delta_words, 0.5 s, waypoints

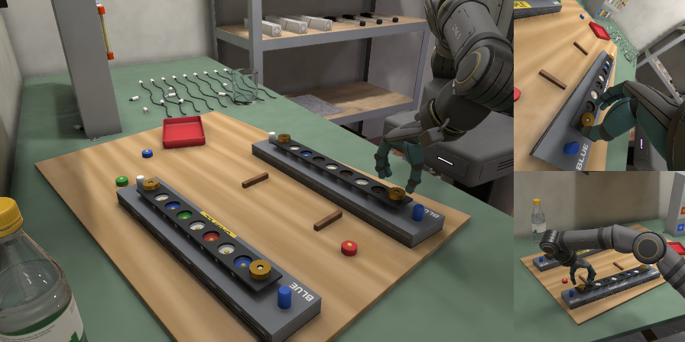R 219 319 558, 0 100 1, -46 0 89, 43, tips 13 12 104, 18 67 105, 3 67 105. Base. Camera 411, -1 47 88, 100 3 0

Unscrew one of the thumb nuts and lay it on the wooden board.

R left 1 down 2 cw 1 open 1t500500500i500500500m500501500 B500500500
